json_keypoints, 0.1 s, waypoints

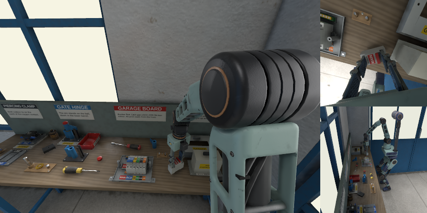R 422 37 956, 0 0 -100, 49 -87 0, 44. Base. Camera 12 133 1504, 89 -2 -47, -2 -100 0
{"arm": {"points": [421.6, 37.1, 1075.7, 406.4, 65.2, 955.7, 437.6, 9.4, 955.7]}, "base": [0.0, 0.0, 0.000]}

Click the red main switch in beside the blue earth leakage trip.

{"arm": {"points": [422.4, 38.3, 1106.4, 408.7, 61.6, 986.5, 434.7, 15.2, 986.3]}, "base": [-0.4, 0.2, 0.000]}
